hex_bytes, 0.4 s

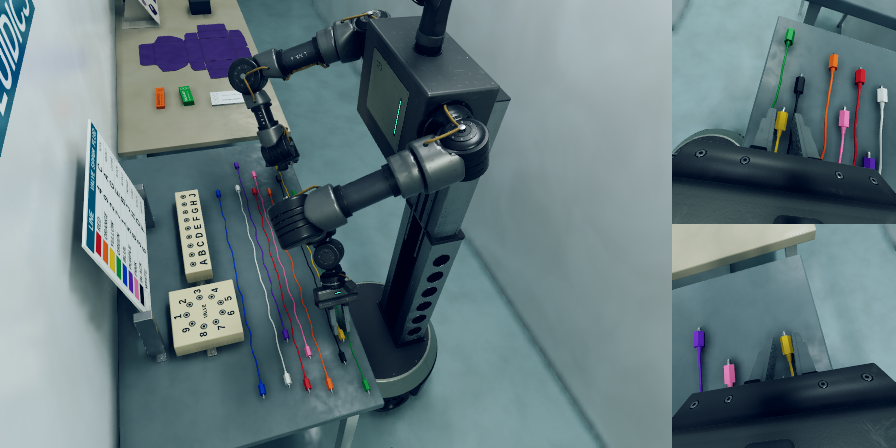R -129 1124 1345, -19 76 62, 95 0 30, 23. L 98 1122 667, 21 76 -61, -95 0 -32, 23. Base. Camera 1155, 5 73 68, 100 -8 0

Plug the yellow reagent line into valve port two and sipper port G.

79A80586F800800800CA579A7FE887800800800CA8800800800
